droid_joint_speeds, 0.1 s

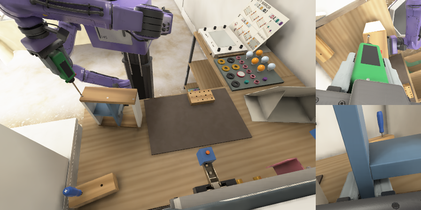R joints 63 1 56 94 -71 122 76, 451 88 101, 98 17 0, 17 -98 0, 20. L joints 116 9 94 73 65 131 99, 476 -26 437, 1 0 -100, -98 18 -1, 46. Torso joints 823. Base. Camera 791 418 799, -54 -15 -83, -25 97 -2

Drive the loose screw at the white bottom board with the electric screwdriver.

[0.00, 0.00, 0.00, 0.00, 0.00, 0.00, 0.00, 1.00, -0.01, 0.00, 0.00, 0.01, 0.00, -0.01, 0.01, 0.62, 0.000, 0.000, 0.000, 0.00]
